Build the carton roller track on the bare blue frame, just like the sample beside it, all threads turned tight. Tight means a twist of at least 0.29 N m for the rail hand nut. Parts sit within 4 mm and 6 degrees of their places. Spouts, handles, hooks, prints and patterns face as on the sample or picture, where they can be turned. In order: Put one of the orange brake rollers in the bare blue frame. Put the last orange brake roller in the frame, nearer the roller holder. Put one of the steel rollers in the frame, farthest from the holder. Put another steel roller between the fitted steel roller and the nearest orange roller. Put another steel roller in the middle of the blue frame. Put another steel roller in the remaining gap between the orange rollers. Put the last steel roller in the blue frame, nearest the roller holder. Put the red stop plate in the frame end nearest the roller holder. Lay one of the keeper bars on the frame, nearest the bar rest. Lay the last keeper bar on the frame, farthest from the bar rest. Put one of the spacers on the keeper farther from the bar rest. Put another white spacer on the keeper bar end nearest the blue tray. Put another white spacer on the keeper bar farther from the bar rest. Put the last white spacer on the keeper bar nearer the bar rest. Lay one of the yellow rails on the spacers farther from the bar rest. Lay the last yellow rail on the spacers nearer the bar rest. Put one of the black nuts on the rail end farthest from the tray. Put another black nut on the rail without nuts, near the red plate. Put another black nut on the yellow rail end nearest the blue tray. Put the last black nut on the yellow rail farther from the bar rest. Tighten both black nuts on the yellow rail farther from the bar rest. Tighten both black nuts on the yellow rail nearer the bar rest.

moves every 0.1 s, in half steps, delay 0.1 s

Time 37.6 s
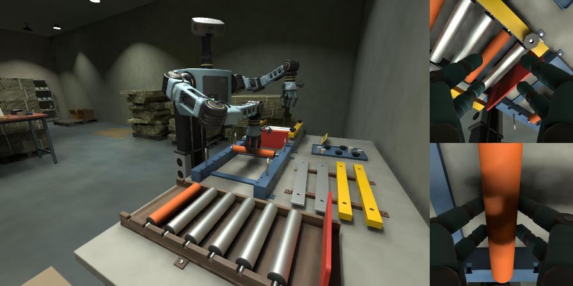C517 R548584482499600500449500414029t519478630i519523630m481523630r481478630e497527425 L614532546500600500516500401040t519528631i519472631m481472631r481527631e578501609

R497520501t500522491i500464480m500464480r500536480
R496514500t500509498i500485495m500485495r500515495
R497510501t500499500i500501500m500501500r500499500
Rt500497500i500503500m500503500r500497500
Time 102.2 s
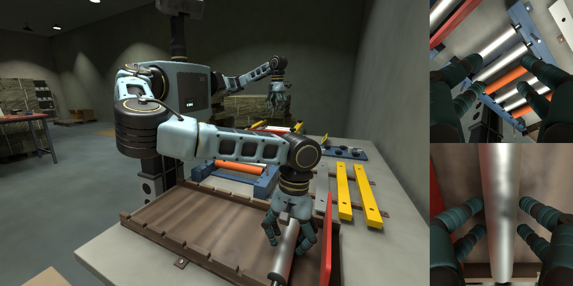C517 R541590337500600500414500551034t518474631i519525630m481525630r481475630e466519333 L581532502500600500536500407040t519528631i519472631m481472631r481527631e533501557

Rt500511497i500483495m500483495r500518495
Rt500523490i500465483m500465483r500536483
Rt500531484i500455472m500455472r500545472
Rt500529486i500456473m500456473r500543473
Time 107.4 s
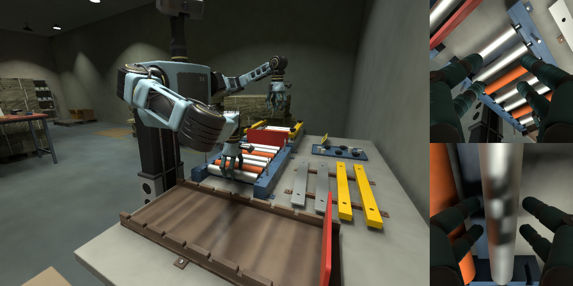C517 R516587427500600500449500414045t519469631i519531630m481531631r481469631e491524355 L581532502500600500536500407040t519528631i519472631m481472631r481527631e533501557

R497446498t500512500i500489501m500489501r500511500
R500416496500502500500t500508498i500489498m500489498r500512497
R504396482500508500500t500503500i500497500m500497500r500504500
R513386459500518500500t500504500i500496500m500495500r500504500
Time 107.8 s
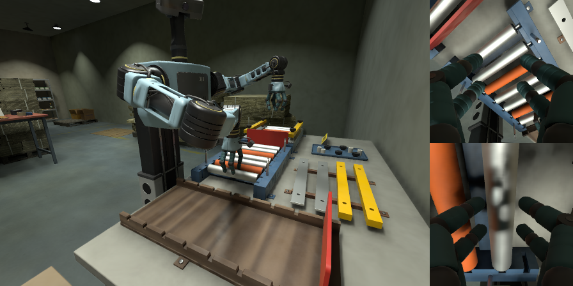C517 R516578427500600500448500414029t519477630i519523630m481523630r481478630e492520353 L581532502500600500536500407040t519528631i519472631m481472631r481527631e533501557

R522396434500530500500t500509499i500487497m500487497r500513497
R533416412499540502500t500521492i500469486m500469486r500530486
R536442400499544502500t500503499i500495499m500495499r500506499
R540460393499548502500t500494503i500509504m500509504r500491504
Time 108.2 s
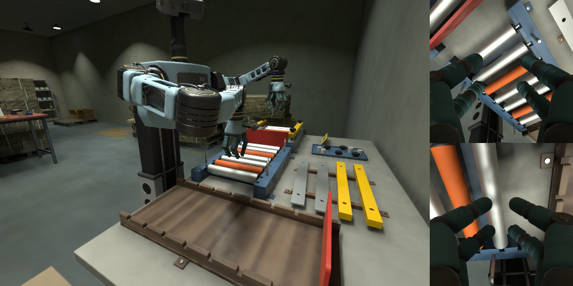C517 R521562416500600500435500424000t519490627i519505625m481506625r481494625e487512345 L581532502500600500536500407040t519528631i519472631m481472631r481527631e533501557

R540476393500548500500
R540484393500548500500r500491503
R540492393498548499500
R540496393498550499500
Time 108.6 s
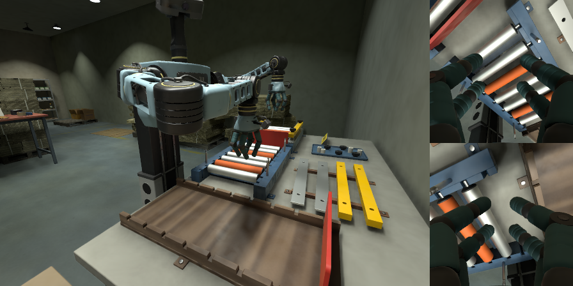C517 R528557398500600501416500445021t519481631i519519631m481518631r481482631e479510338 L581532502500600500536500407040t519528631i519472631m481472631r481527631e533501557

R540498393498550499500
R540500393498548499500
R540500393498548499500
R540500393498548499500
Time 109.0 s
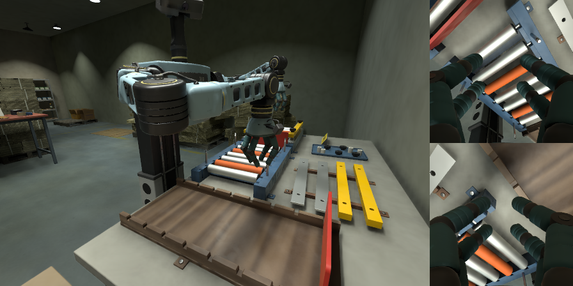C517 R535557380500600500404500471022t519481631i519519631m481519631r481481631e473509335 L581532502500600500536500407040t519528631i519472631m481472631r481527631e533501557

R540500393498548499500
R540500393498548499500
R540500393498548499500
R540500393498548499500
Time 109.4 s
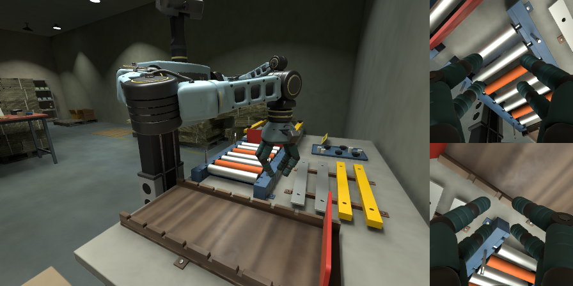C517 R543557362500600500400500499022t519481631i519519631m481519631r481481631e472508334 L581532502500600500536500407040t519528631i519472631m481472631r481527631e533501557

R542502394498548499500
R541502396498548499500
R541504396498548499500
R538506396498548499500
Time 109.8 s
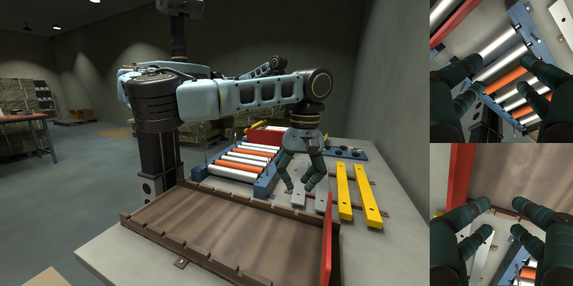C517 R550558345499600501404499526022t519481631i519519631m481519631r481481631e475508335 L581532502500600500536500407040t519528631i519472631m481472631r481527631e533501557

R533510408498544499500
R526514427498534499500
R518512452497522498500
R508508475497512498500
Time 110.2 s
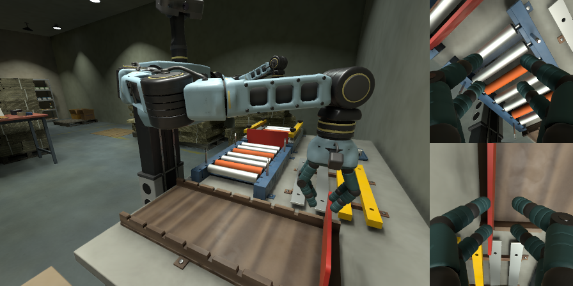C517 R555559331499600501412499547022t519481631i519519631m481519631r481481631e479507338 L581532502500600500536500407040t519528631i519472631m481472631r481527631e533501557

hold
hold
hold
hold
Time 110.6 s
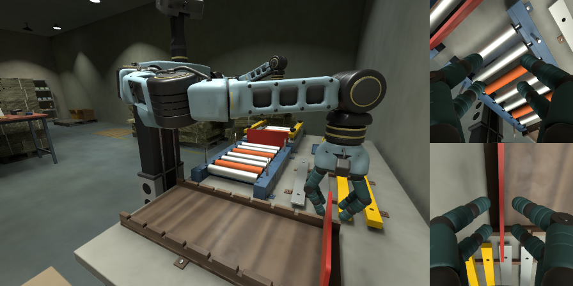C517 R557560328500600500414500551022t519481631i519519631m481519631r481481631e481507339 L581532502500600500536500407040t519528631i519472631m481472631r481527631e533501557

R498514499
R496532500
R496548500
R496556500
R497550501
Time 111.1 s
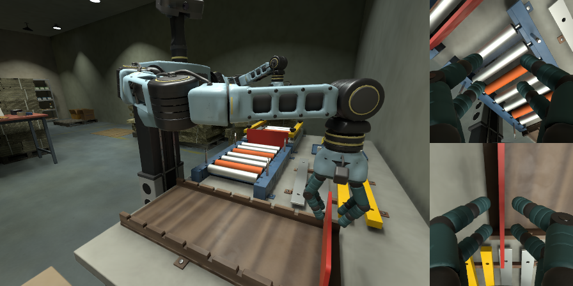C517 R557566328500600500414500551022t519481631i519519631m481519631r481481631e481510339 L581532502500600500536500407040t519528631i519472631m481472631r481527631e533501557

R496540500t500506500i500495500m500495500r500505500
R497524501
R496514500t500506500i500495500m500495500r500505500
R497506501t500506500i500495500m500495500r500505500
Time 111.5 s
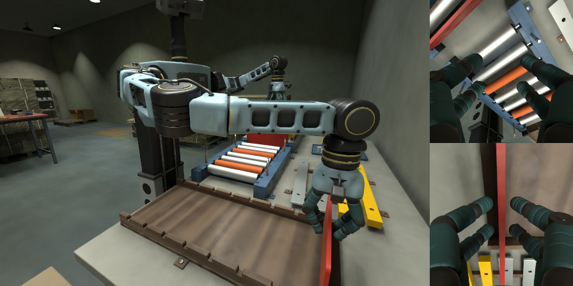C517 R557572328500600500414500551014t519486631i519516631m481515631r481485631e481512340 L581532502500600500536500407040t519528631i519472631m481472631r481527631e533501557

R497504501t500506500i500495500m500495500r500505500
Rt500506500i500495500m500495500r500505500
Rt500506500i500495500m500495500r500505500
Rt500500499i500499500m500500499r500505500
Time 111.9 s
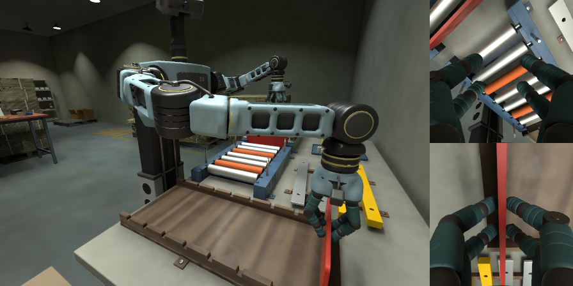C517 R557573328500600500414500551004t519491632i519511631m481511632r481490631e481512340 L581532502500600500536500407040t519528631i519472631m481472631r481527631e533501557

Rt500503499i500498499m500497499r500501500
Rt500509496i500489495m500488495r500508496
Rt500514494i500481491m500480491r500516492
R497490498t500517491i500476487m500476487r500521488
R496474500
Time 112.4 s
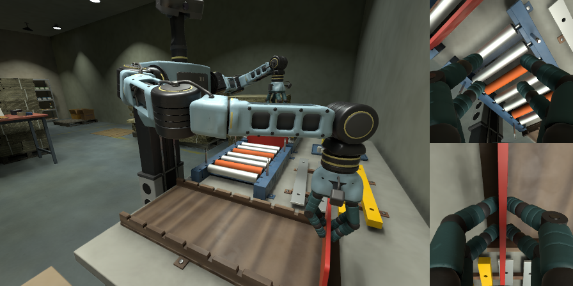C517 R557573328500600500414500551001t519492631i519510631m481510631r481492631e481512340 L581532502500600500536500407040t519528631i519472631m481472631r481527631e533501557

R492448509500496500500t500516492m500477488
R483424527500488500500
R472418549500476500500
R459430571500464500500
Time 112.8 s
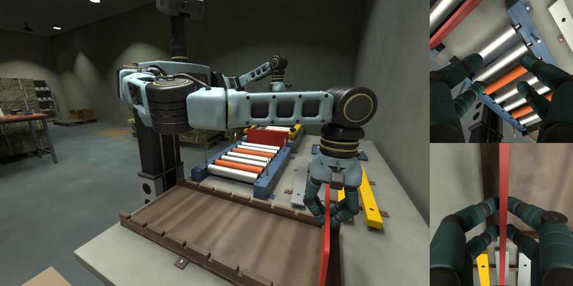C517 R555563331500600499411501546001t519493631i519510631m481509631r481492631e478509337 L581532502500600500536500407040t519528631i519472631m481472631r481527631e533501557

R451452587502456501500
R446468596502452501500
R445480598502450501500
R445488598502450501500
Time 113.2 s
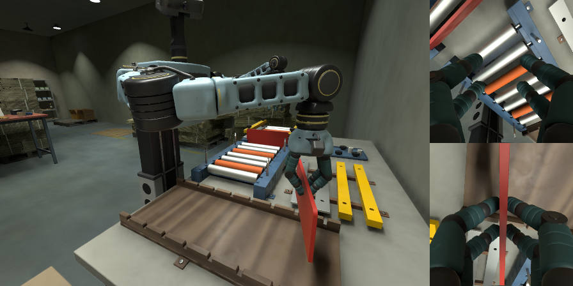C517 R547556346501600499402501522001t519493631i519510631m481509631r481492631e471507333 L581532502500600500536500407040t519528631i519472631m481472631r481527631e533501557

R446494599502450501500
R445496600502450501500
R445498600501450503500
R445500600501450503500
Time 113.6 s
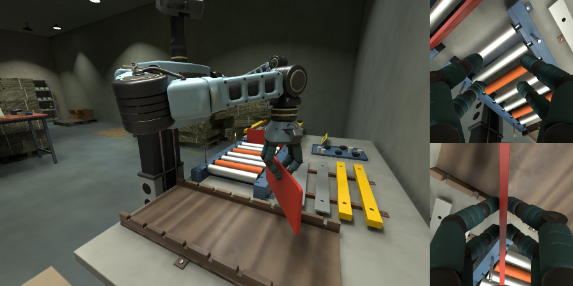C517 R540555360501600499400501497001t519493631i519510631m481509631r481492631e469508332 L581532502500600500536500407040t519528631i519472631m481472631r481527631e533501557

R446500599501448503500
R446502599503448502500
R446502599503450502500
R444502599502450501500
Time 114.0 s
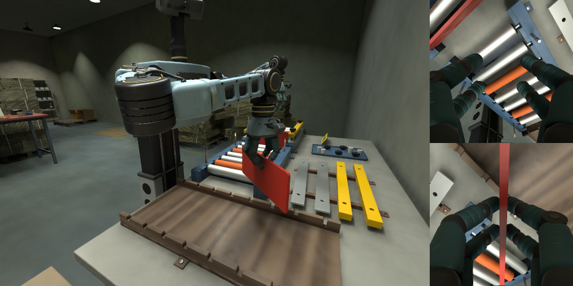C517 R531555377501600499405500468001t519493631i519510631m481509631r481492631e469509332 L581532502500600500536500407040t519528631i519472631m481472631r481527631e533501557

R445502600502450501500
R445502600502450501500e535502519
R446504599502450501500
R446506599502450501500
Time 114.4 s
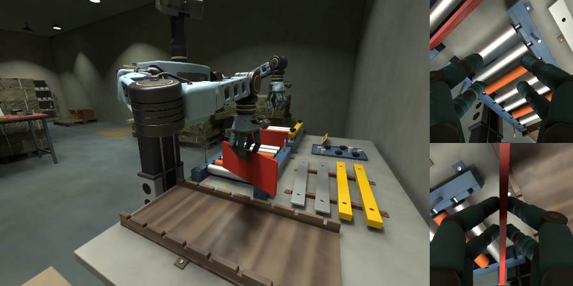C517 R522556396500600499420500440001t519493631i519510631m481509631r481492631e475510336 L581532502500600500536500407040t519528631i519472631m481472631r481527631e533501557

R448510597502450501500
R446514596502450501500
R453518584502456501500
R462524566502466501500
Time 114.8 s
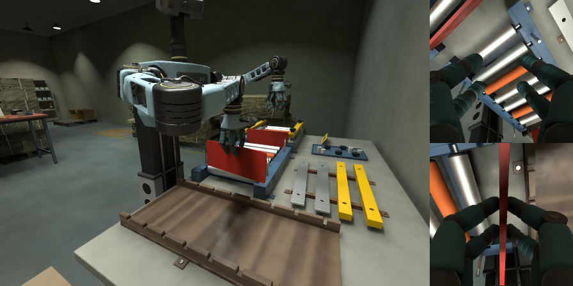C517 R514558410500600499438500421001t519493631i519510631m481509631r481492631e481511340 L581532502500600500536500407040t519528631i519472631m481472631r481527631e533501557

R474524543502478501500
R484516523
hold
hold
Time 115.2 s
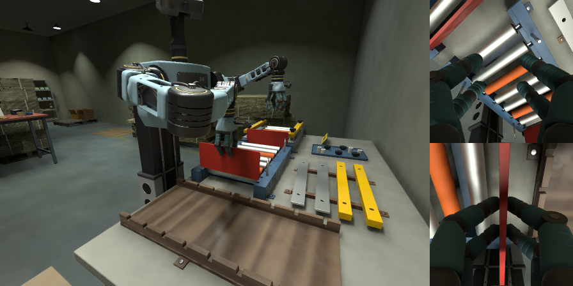C517 R510561417500600500449500414001t519493631i519510631m481509631r481492631e486514345 L581532502500600500536500407040t519528631i519472631m481472631r481527631e533501557

R497500498501500498500
hold
hold
hold
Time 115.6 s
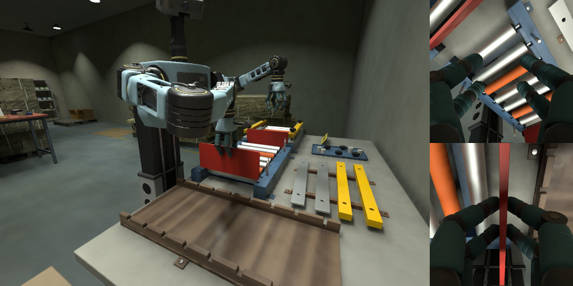C517 R510561417500600500449500414001t519493631i519510631m481509631r481492631e486514345 L581532502500600500536500407040t519528631i519472631m481472631r481527631e533501557

R497502501500498500500
R498504503498496499500
R498508503
R497510501
R498512499
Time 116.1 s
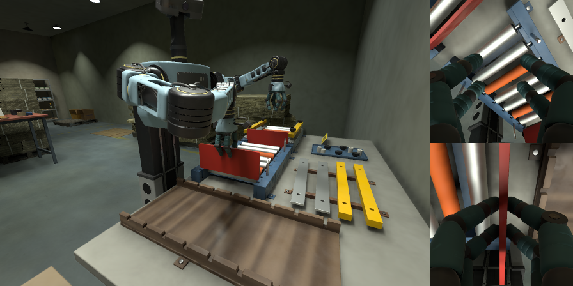C517 R510562417500600500450500413001t519493631i519510631m481509631r481492631e487514345 L581532502500600500536500407040t519528631i519472631m481472631r481527631e533501557

R497514498
R497514498
R496512500
hold
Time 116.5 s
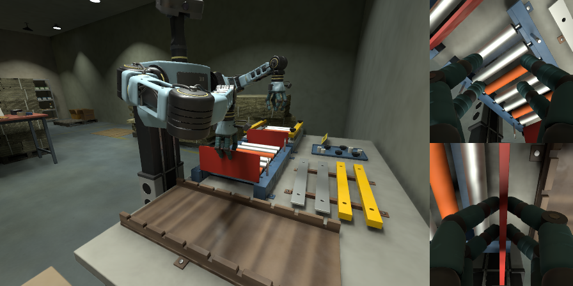C517 R510565417501600500450500413001t519493631i519510631m481509631r481492631e486515345 L581532502500600500536500407040t519528631i519472631m481472631r481527631e533501557

hold
hold
R498502499
R498518499
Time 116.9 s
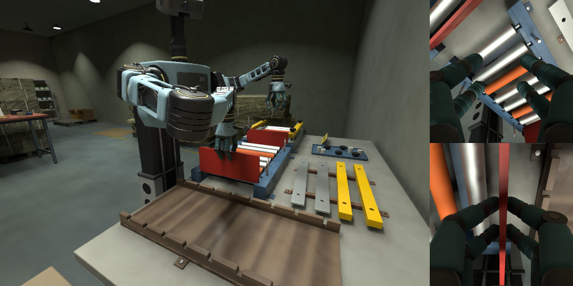C517 R510566417500600500450500413001t519493631i519510631m481509631r481492631e486515345 L581532502500600500536500407040t519528631i519472631m481472631r481527631e533501557

R498536499
R496542500
R496540500t500511495i500482491m500483492r500516492
R496526500t500504499i500494498m500494498r500506498
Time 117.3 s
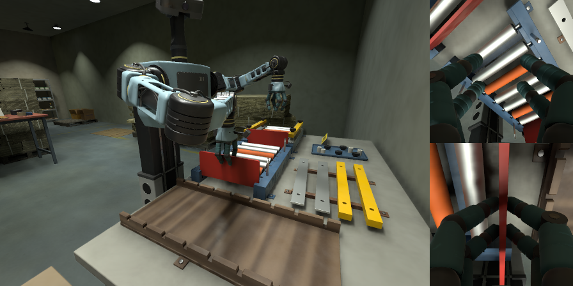C517 R510571417500600500450500413001t519493631i519510631m481509631r481492631e486517345 L581532502500600500536500407040t519528631i519472631m481472631r481527631e533501557

R498514499t500499500i500501500m500501500r500499500
R498506499t500497500i500503500m500503500r500497500
Rt500495499i500505499m500505499r500495499
Rt500488499i500511499m500511499r500489499
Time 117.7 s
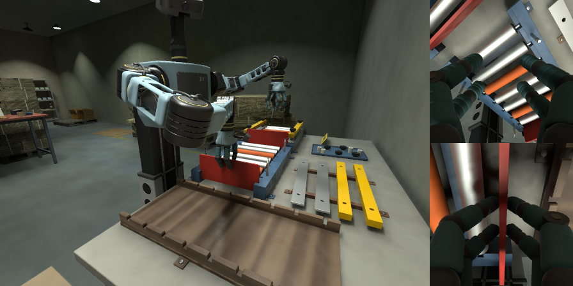C517 R510574417500600500450500413007t519490631i519513631m481513631r481489631e485519345 L581532502500600500536500407040t519528631i519472631m481472631r481527631e533501557

Rt500490500i500508500m500508500r500491500
Rt500494500i500504500m500504500
hold
R497490498i500499500 L498502492500498500500
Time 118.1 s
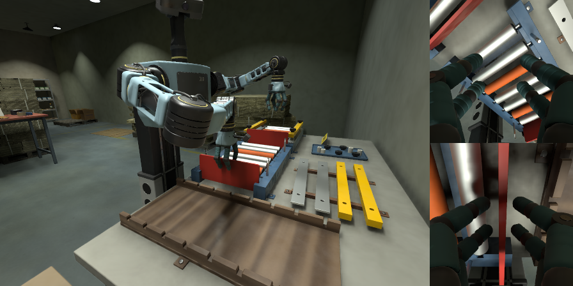C517 R510574417500600500450500413024t519480631i519520631m481520631r481481631e485519345 L581532502500600500536500407040t519528631i519472631m481472631r481527631e533501557

R497474498 L503510476500494500500
R497450489500502500500t500492500i500508500m500508500r500491500 L511522451500488500500t500504500i500496500m500496500r500505500
R497426475500506500500 L519534423500482500500
R494410452500512500500m500507500r500493500 L527544399500476500500
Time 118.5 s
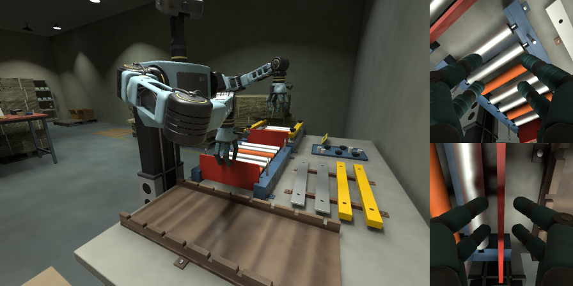C517 R510569417501600500450500414030t519476631i519523631m481523631r481477631e485517345 L582534497499600500540500408043t519530631i519470631m481470631r481529631e535500555

R492406429500516500500 L530552382498474499500
R488410408500522500500 L531556373499472497500t500501500
R483422393500526500500 L530558371499470497500
R480432384500528500500 L530558371499470497500
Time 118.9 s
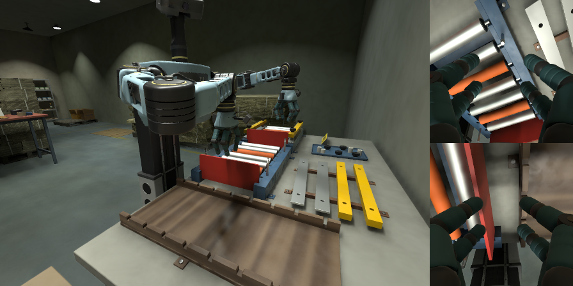C517 R509552402501600500440501420039t519472631i519528631m481528631r481472631e474508335 L589544476499600501555501417048t519532631i519468631m481468631r481532631e551495542

R474444378499530502500 L532558372498470499500e572488399
R469452375499532502500 L532558372497470498500e565490390
R465460373499534502500 L534558373497470498500
R461466373499534502500 L533560374498470496500
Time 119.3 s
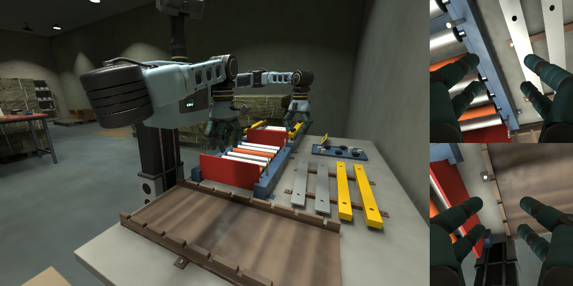C517 R505543382501600500427501432039t519472631i519528631m481528631r481472631e454503327 L595554455499600501569501427048t519532631i519468631m481468631r481532631e563493524

R456472372499534502500 L531564376499470497500
R451474374499534502500 L531568376499470497500
R445476375499534502500 L532572379499470497500
R441476379499534502500 L531578385498472496500
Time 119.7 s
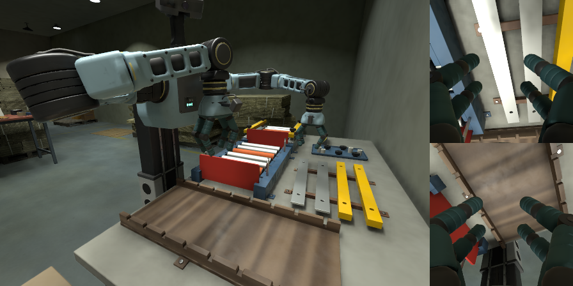C517 R498539361501600500415501448039t519472631i519528631m481528631r481472631e432500326 L600565434499600501580502440048t519532631i519468631m481468631r481532631e569497502

R437478381499534502500 L527586395498474496500
R433476384497534501500 L521586417497480498500
R429476386497534501500 L514578443497486498500
R426476391497534501500 L509558470
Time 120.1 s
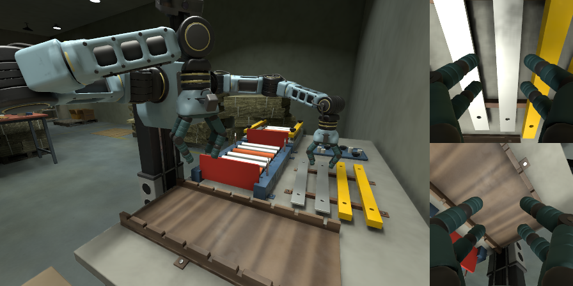C517 R488535341500600500406501465039t519472631i519528631m481528631r481472631e413497331 L605579419499600501587501451048t519532631i519468631m481468631r481532631e568505484

R425478397499532502500 L504534490
R431480410499528502500
R442484429499522502500e463498522
R458490453497516501500e479500515
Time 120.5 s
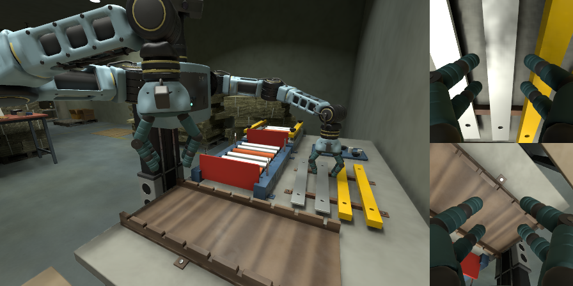C517 R477532325500600501402500481039t519472631i519528631m481528631r481472631e403495337 L605584417500600500588500452048t519532631i519468631m481468631r481532631e567507481

R477494476e491502506
Re499500502
hold
R499498502500500500500
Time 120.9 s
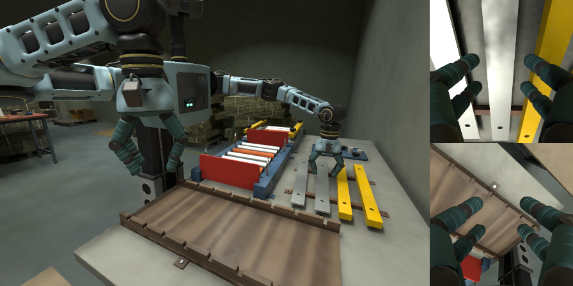C517 R474531321500600500401500485039t519472631i519528631m481528631r481472631e401495338 L605584417500600500588500452048t519532631i519468631m481468631r481532631e567508481

hold
hold
R500500504 L500512504
L500524507
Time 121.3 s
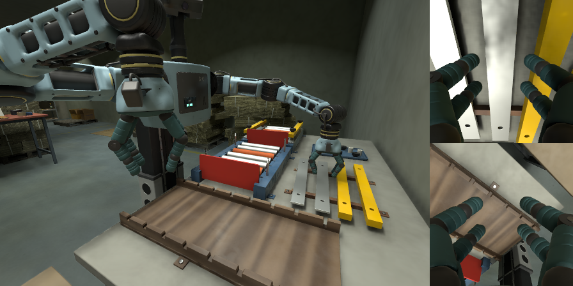C517 R474531321500600500401500485039t519472631i519528631m481528631r481472631e401495338 L605584417500600500588500452048t519532631i519468631m481468631r481532631e567508481

L502534508
L500538507
L500534504
L498530503t500494500i500505500m500505500r500495500
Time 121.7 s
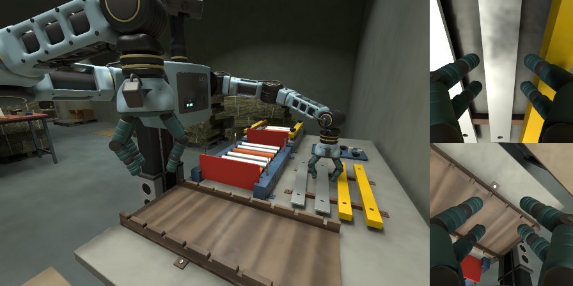C517 R474532321500600500401500485039t519472631i519528631m481528631r481472631e401495338 L605590418500600500588500452048t519532631i519468631m481468631r481532631e567511480

L498520503t500490500
Lt500495500i500505500m500505500r500495500
Lt500495500i500505500m500505500r500494500
L500502504t500499500i500501500m500501500r500497500
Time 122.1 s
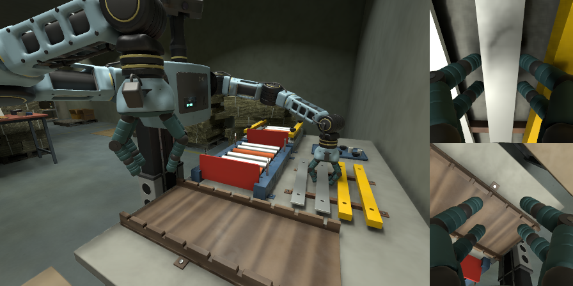C517 R474532321500600500401500485039t519472631i519528631m481528631r481472631e401495338 L605592418500600500588500452038t519526631i519472631m481472631r481528631e566512479

Lt500490497i500514496m500514496r500487496
L501502503502498501500t500482494i500527490m500527490r500474490
Lt500476491i500536484m500536484r500465484
Lt500477491r500467485
hold
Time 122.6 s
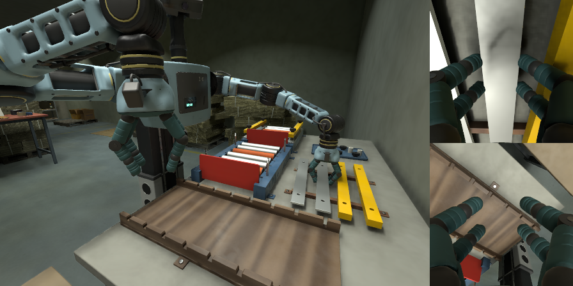C517 R474532321500600500401500485039t519472631i519528631m481528631r481472631e401495338 L606593418500600500588501452034t519524630i519473631m481474631r481524631e566512479

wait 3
L500500504
hold
hold
L498484503
L497468505
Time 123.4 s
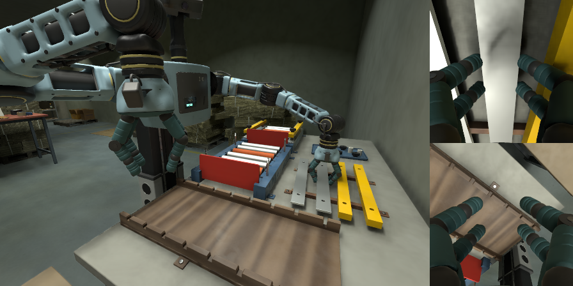C517 R474532321500600500401500485039t519472631i519528631m481528631r481472631e401495338 L606592418499600501588501452034t519524630i519473631m481474631r481524631e566512479

L496438507
L492412509
L482392517498502499500
L472384527e515432556
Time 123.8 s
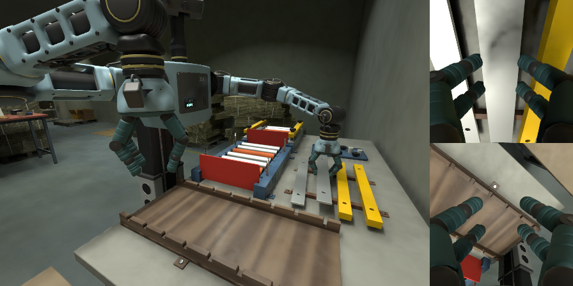C517 R474532321500600500401500485039t519472631i519528631m481528631r481472631e401495338 L605580419500600500588500452034t519524630i519473631m481474631r481524631e568506484

L455388543500502500500e510432572
L441402558e505444583
L424426571e500462592
L413450580501502503500e493472599
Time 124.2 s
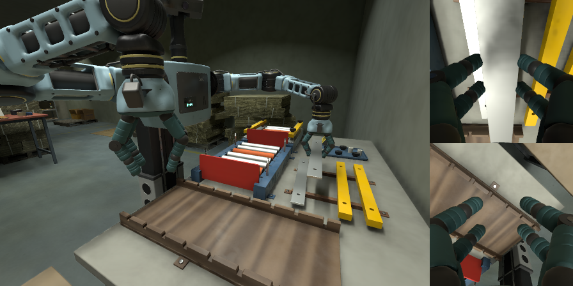C517 R474532321500600500401500485039t519472631i519528631m481528631r481472631e401495338 L596564427501600500587499452034t519524630i519473631m481474631r481524631e569496498

L407472586501504503500
L403486589
L403498589
R499498502 L409504583501502503500
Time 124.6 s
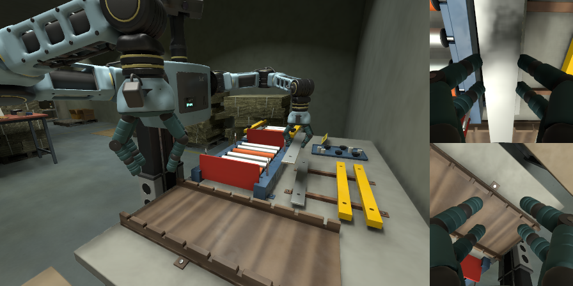C517 R474531321500600500401500485039t519472631i519528631m481528631r481472631e401495338 L581561441501600500587499450034t519524630i519473631m481474631r481524631e567494515

L427512565501502503500
L450518547
L472516527
hold
